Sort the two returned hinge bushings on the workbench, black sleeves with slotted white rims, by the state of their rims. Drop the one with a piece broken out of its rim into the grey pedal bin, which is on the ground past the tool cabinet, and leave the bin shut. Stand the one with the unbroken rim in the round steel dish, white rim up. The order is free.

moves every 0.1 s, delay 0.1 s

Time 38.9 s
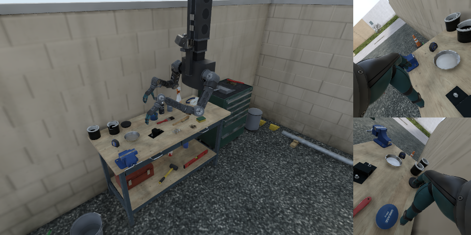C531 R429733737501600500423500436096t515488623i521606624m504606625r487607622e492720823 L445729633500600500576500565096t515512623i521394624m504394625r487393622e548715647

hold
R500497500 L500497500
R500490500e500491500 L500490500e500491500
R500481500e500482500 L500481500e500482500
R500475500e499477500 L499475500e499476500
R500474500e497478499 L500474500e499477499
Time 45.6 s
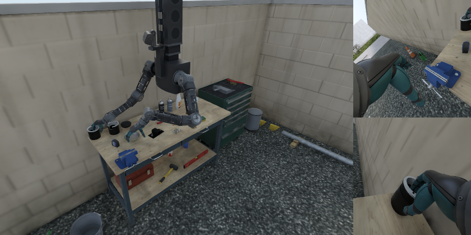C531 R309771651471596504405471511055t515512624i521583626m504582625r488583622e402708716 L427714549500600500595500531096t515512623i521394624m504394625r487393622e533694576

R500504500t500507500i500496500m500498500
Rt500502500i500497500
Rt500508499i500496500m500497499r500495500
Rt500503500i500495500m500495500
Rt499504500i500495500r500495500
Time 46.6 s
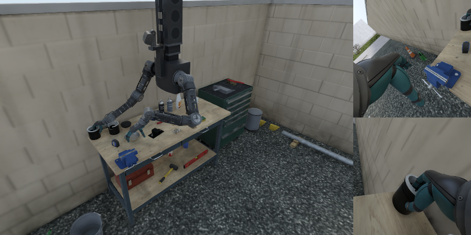C531 R309773651471596504405471511032t515523624i521570625m504571625r488572622e402708715 L427714549500600500595500531096t515512623i521394624m504394625r487393622e533694576

Rt500504500i500495500m500495500
Rt500504500i500495500m500495500
Rt500504500i500495500m500495500
Rt500504500i500494500m500495500
Rt500504500i500494500m500495500
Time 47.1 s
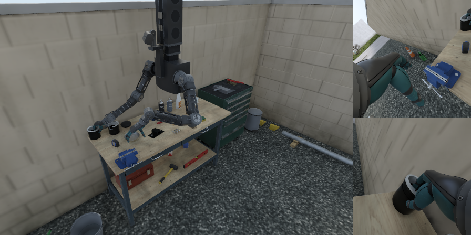C531 R309773651471596504405471511019t515529624i521562626m504563625r488572622e402708715 L427714549500600500595500531096t515512623i521394624m504394625r487393622e533694576

Rt500504500i500499500m500495500
Rt500504500m500501500
Rt500504499i500494498m500498499r500499499
Rt501516494i499486495m500494497r500497499
Rt503527488i499479492m500489495r500495499
Rt504531486i499479491m500489495
hold
Rt503529486r500495499
hold
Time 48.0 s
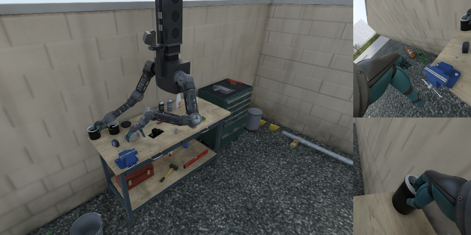C531 R308773651471596504405471511010t516534624i522558626m503559625r488571621e402708715 L427714549500600500595500531096t515512623i521394624m504394625r487393622e533694576

hold
R500486500
R500471500
R499454500
R498441499
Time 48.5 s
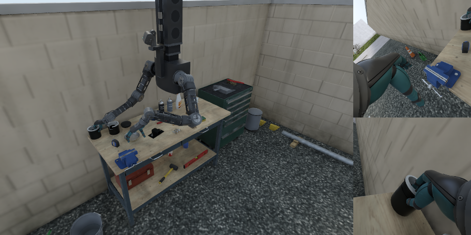C531 R309769651472596504405472511010t517534624i522558625m503559625r488569621e402709717 L427714549500600500595500531096t515512623i521394624m504394625r487393622e533694576

R499437499500500502500e496499512
R503440500500499502500e495498510
R516450500501496501500e502502514
R532461499501494501500e510506519
R547479499501491501500
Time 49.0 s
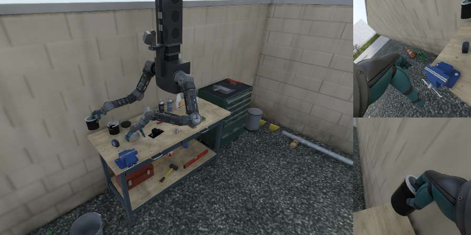C531 R312741651471596502405471509010t517534623i522558625m503559625r488569621e402709723 L427714549500600500595500531096t515512623i521394624m504394625r487393622e533694576

R553491499501490501500
R556499499501489501500
R556500498500489501500
R556501498500489501500
R555502498500489501500t501530486m501490495e521502526
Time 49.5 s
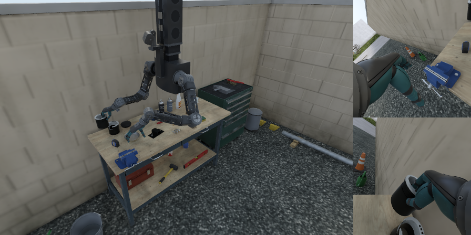C531 R339737650471596497405471492010t517534624i522558625m503559625r488569621e413714736 L427714549500600500595500531096t515512623i521394624m504394625r487393622e533694576

R555504499500489501500e519501526
R555505499500489501500e519500524
R556508498500489501500e520499522
R555510498501489501500e519497521
R554513499501490501500e519497519
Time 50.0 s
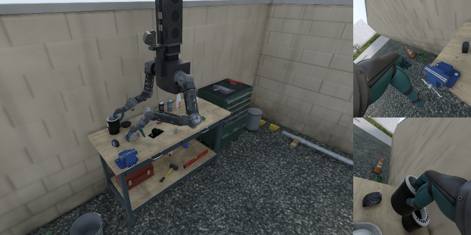C531 R368740649473596491408471474010t517534623i522558625m504558625r488569621e424714748 L427714549500600500595500531096t515512623i521394624m504394625r487393622e533694576

R553514499500490501500
R553515499500490501500
R550515499500490501500
R541512499500492501500
R529508499500494501500
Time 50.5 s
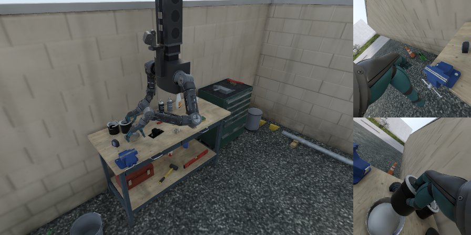C531 R396748648474596487414471457010t517534623i522558625m504558625r488569621e434712757 L427714549500600500595500531096t515512623i521394624m504394625r487393622e533694576

R515503499
hold
Rt500530487i497479491r500496499
R499498500
R499498500500499502500
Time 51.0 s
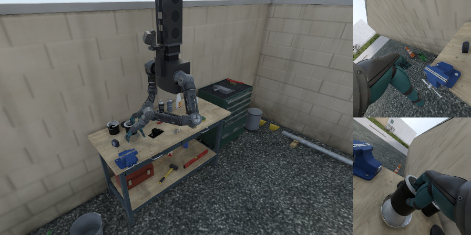C531 R404751648475596486417471453010t516533624i522558625m504558625r488569621e437712759 L427714549500600500595500531096t515512623i521394624m504394625r487393622e533694576

hold
R500503500500500503500
R502513500501500505500e500501499
R503523501501500506500e500501498
R502529501501500505500
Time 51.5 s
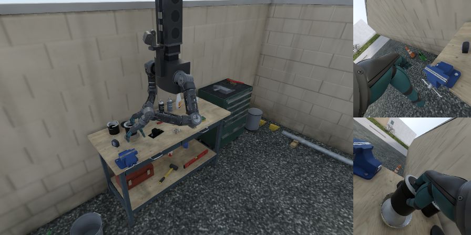C531 R404754648473595486418469452010t516533624i523557626m504558625r488569622e436712758 L427714549500600500595500531096t515512623i521394624m504394625r487393622e533694576

R500528500
R500523499500500502500
R500516500
R500513500
R500510500500500500500t500516495i498490497m500495498r500498499
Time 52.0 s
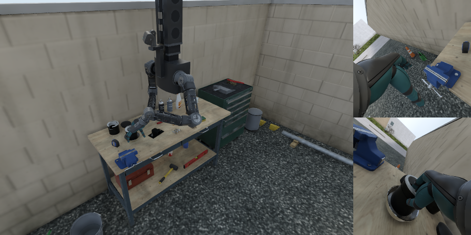C531 R404767648469594487419467452010t516533624i523557625m504558625r488569622e437713757 L427714549500600500595500531096t515512623i521394624m504394625r487393622e533694576

Rt500501500i500499500m500500501r500501500
Rt500498500i501502500m500502500r500502500
R500503501t500496500i501504500m500504500r500504500
Rt500491500i500513500m500512500r500510500
Rt500480500i499521499m500516500r500518500
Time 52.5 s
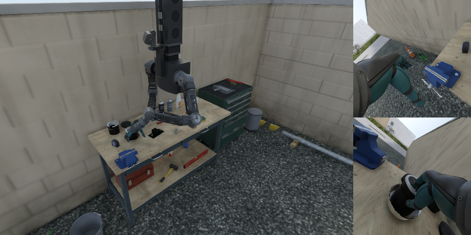C531 R404770648469594487419467452016t516530624i523560626m504561626r488572622e437713756 L427714549500600500595500531096t515512623i521394624m504394625r487393622e533694576

Rt500486500i499516499m500514499r500511500
Rt499493500m500509499r500502500
Ri499501500m500504500r500494500
hold
hold
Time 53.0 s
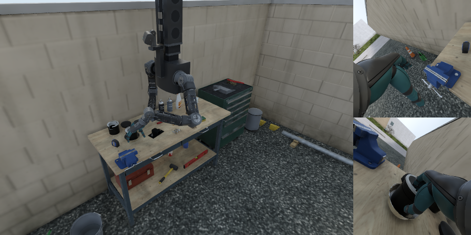C531 R404770648469594487419467452050t515514624i522580625m504579625r488583622e437713756 L427714549500600500595500531096t515512623i521394624m504394625r487393622e533694576

hold
R500488500t500495500i500506500m500506500r500505500
R500475500t500494500i500507500m500507500r500506500
R497462501500501500500e497498505
R492457503500503500500t500497500e497498504
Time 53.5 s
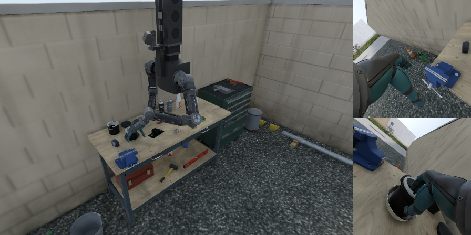C531 R404765648469594487419467452059t515510624i521584625m504584625r488585622e438713757 L427714549500600500595500531096t515512623i521394624m504394625r487393622e533694576

R478465508500509500500e498499501
R465481514499514499500e498501497
R456493517499517499500e497503495
R453497517499518499500e497503492
R453499517499519499500e497503489
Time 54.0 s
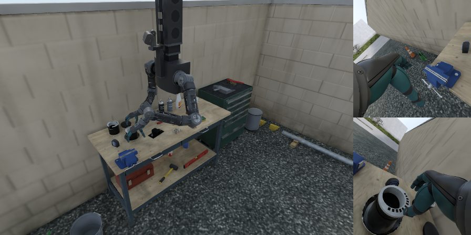C531 R391752653468594492412467467064t515507624i521586625m504586625r488586622e436713757 L427714549500600500595500531096t515512623i521394624m504394625r487393622e533694576

R453499517499519499500e496504487
R453500518499519499500e494505486
R453499518499519499500e492505484
R455500517499518499500
R458500516499517499500
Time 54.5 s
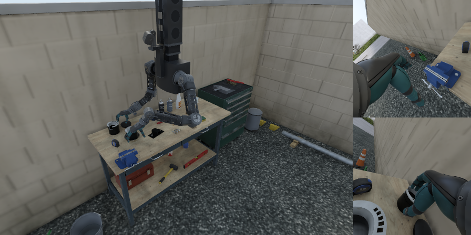C531 R367751663469595500405469499064t515507624i521586625m504586625r488586622e433715751 L427714549500600500595500531096t515512623i521394624m504394625r487393622e533694576

R465500513499514499500
R475500510500510500500
R487500505500505500500
hold
R499499500
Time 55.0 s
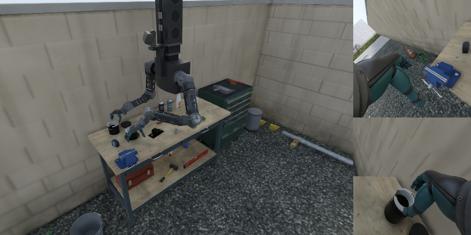C531 R351752669471596506406471519064t515507624i521586625m504586625r488586622e430716744 L427714549500600500595500531096t515512623i521394624m504394625r487393622e533694576

hold
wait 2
R500511501
R500522502
R501531502e500500501
R501533501e499500499
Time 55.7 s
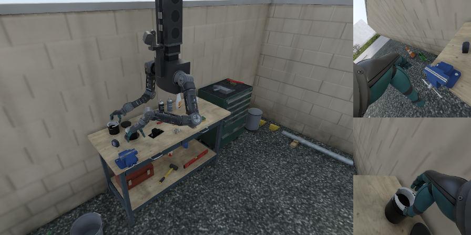C531 R351756670471596506406471519064t515507624i521586625m504586625r488586622e430716744 L427714549500600500595500531096t515512623i521394624m504394625r487393622e533694576

R500532501
R500528500t500505500i500495500m500495500r500495500
R500523499
R500518499t500505500i500495500m500495500r500495500
R500510500i500498500m500499500
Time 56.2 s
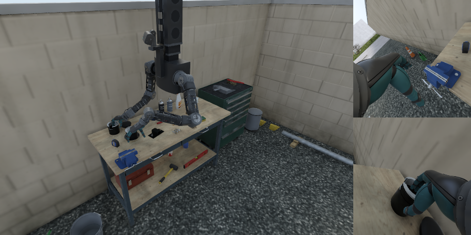C531 R351771670471596506406471519056t515511624i521582625m504582625r488583622e430716742 L427714549500600500595500531096t515512623i521394624m504394625r487393622e533694576

Rt501512499i500493500m500497500
Rt500503500i500497500m500498500
Rt501510499i500493499m500495499r500493500
Rt500503500i500495500m500495500r500495500
Rm500495500r500495500
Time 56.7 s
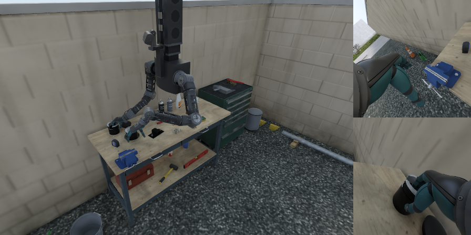C531 R351773670471596506406471519042t515519624i521575625m504578625r488579622e430716742 L427714549500600500595500531096t515512623i521394624m504394625r487393622e533694576

Rt499502500i500497500m500496500r500495500
Ri500496500m500495500r500495500
Rt500503500i500496500m500495500r500495500
Rt500503500i500496500m500495500r500495500
Ri500496500m500495500r499495500
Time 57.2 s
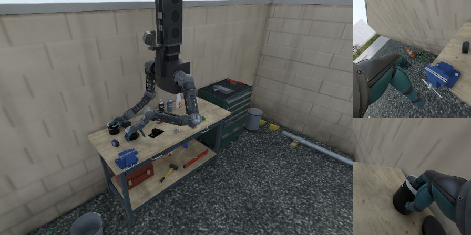C531 R351773670471596506406471519030t515524624i521568625m504570625r488570622e430716742 L427714549500600500595500531096t515512623i521394624m504394625r487393622e533694576

Rt500503500i500496500m500495500r499495500
Rt500503500i500496500m500495500r500500499
Rt500503500i500496500m500495500r500500499
Rt500503500i500496500m500495500
Rt500504500i500496500m500495500
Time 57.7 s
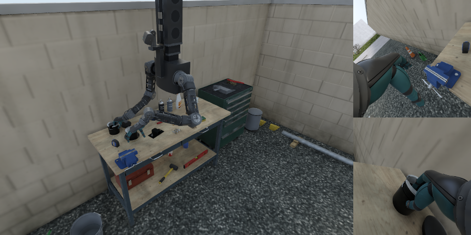C531 R351773670471596506406471519019t515528624i521562625m504562625r487567622e430716742 L427714549500600500595500531096t515512623i521394624m504394625r487393622e533694576

Ri500495500m500495500
Rt500504500i500495500m500495500
Rt500503500i500500499m500500499
R501501500i500497499m500498499
Rt501514495i499490496m500494497r500498500
Rt502525490i499483494m501490496r501496499
Rt503530486i499481492m501489495r501495499
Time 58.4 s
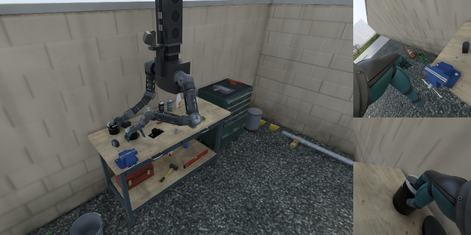C531 R351773670471596506406471519008t516534624i521557625m504557625r487567622e430716742 L427714549500600500595500531096t515512623i521394624m504394625r487393622e533694576

hold
Rt503529486i497481491m500489495
Ri496481491r500495499
hold
hold
R500487501
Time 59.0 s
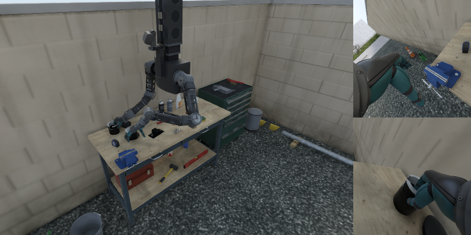C531 R351773670471596506406471519006t515536623i516556625m503556625r488564621e430716742 L427714549500600500595500531096t515512623i521394624m504394625r487393622e533694576

R500473501
R500457500t503528487i503479491e498498507 L500500501500501500500
R502446499e498498507 L500501503
R511443500501498503500e502498510 L500506513500504500500
R524450502501496503500t499530486i497482492e508498514 L502511524500507499500
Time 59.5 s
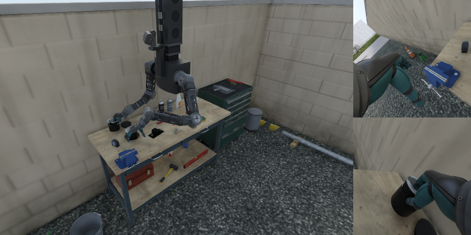C531 R352759670472596505406472519006t518534624i523556625m503555626r488564621e430716745 L427714550500600500595500530096t515512623i521394624m504394625r487393622e533694576

R537465504501495504500i496484493r499496499e515496519 L503517537500510499500
R545477504501494504500e519494523 L503520545500512500500
R549485504501493505500i499482492 L504523550500514500500
R550489505501493505500 L504523551500514499500
R550491505501493505500t499530486i502481491r500496499 L504522550500514499500
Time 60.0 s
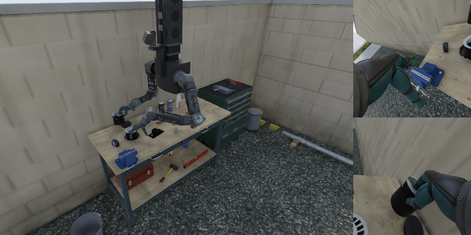C531 R370743671467594502406467510006t517534623i518556625m503555625r487563621e438713755 L429723569501600500599499512096t515512623i521394624m504394625r487393622e538697581

R550491504501493505500 L504522550501514500500
R550491504501493505500e514489521 L504523550501514500500
R549491504501493504500 L503523550500514499500
R549491505501492504500t498530486i503480491 L503523550500514499500
R549491505500492505500 L504522550500514500500
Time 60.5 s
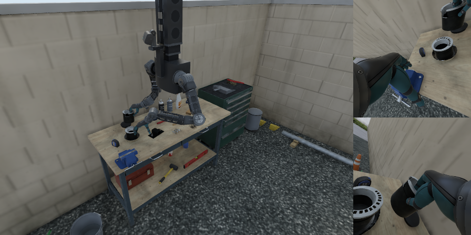C531 R396738673460592498408460498006t517534623i516556625m503554625r487562621e447708766 L431734594502600500599498487096t515512623i521394624m504394625r487393622e542700587

R549491505500493505500t497530487i501481492 L504522550500514500500
R546491504501494504500t497531486i497485494 L503521547500513499500
R538493503501495504500i496488495 L503517538500510499500
R527495502500496503500 L502512527500507500500
R514496501t498532486i499485493 L501506514500504500500
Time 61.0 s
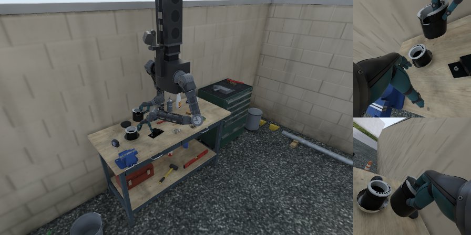C531 R420735675455589493412455488007t516532624i521555625m503554625r487563622e454702773 L433745618503600499594497465096t515512623i521394624m504394625r487393622e541705593

R505497500501499502500 L500502505
R500498500
hold
hold
R500494500i497487494e497498499 L499496500e500497502
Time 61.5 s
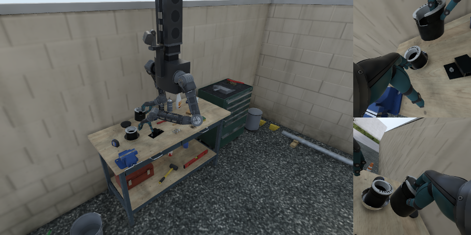C531 R424734676454589492413454485007t516532624i523554625m503554625r487564622e455701774 L434747622503600499592497462096t515512623i521394624m504394625r487393622e541705594

R500489500e497493499 L499491500e500492502
R499487500e499490500 L499489500e501490501
R500492500i498484493e500494500 L500494500e501493500
Le501498500
L500500500
